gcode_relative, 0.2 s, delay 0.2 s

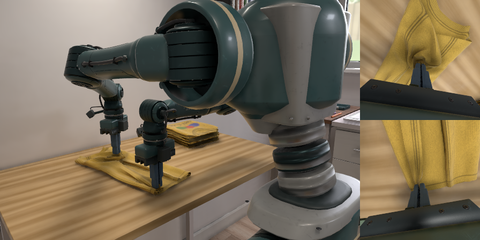R 305 131 826, 0 0 -100, 12 -99 0, 3. L 578 110 849, 1 0 -100, 50 -87 0, 2. Base. Camera -305 561 1186, 74 -63 -23, -65 -76 -2

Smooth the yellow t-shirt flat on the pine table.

T1 G91 G1 X0.0 Y0.0 Z0.0 A0.0 B0.0 C0.0 S4.6
T2 G91 G1 X-5.1 Y-3.9 Z2.2 A-0.1 B0.2 C-4.7 S3.6
